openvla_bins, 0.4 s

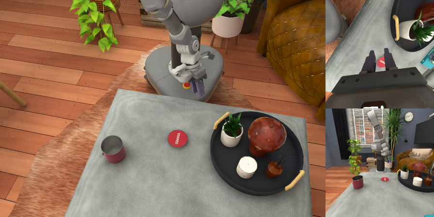R 152 -74 1163, 26 74 62, 57 39 -72, 27. Camera 1087, -5 -57 -82

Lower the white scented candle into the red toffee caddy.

183 157 142 119 131 121 73
